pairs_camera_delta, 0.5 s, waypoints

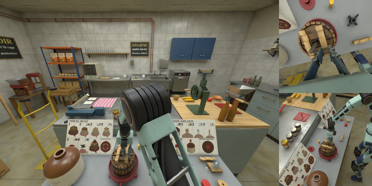R -87 413 631, 0 93 37, 100 0 -1, 21. Base. Camera 818, 0 -93 -37

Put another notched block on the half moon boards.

position x=+0 y=+9 z=+4 grip=-12 | base forward=+0 left=+0 turn_left=+0.1
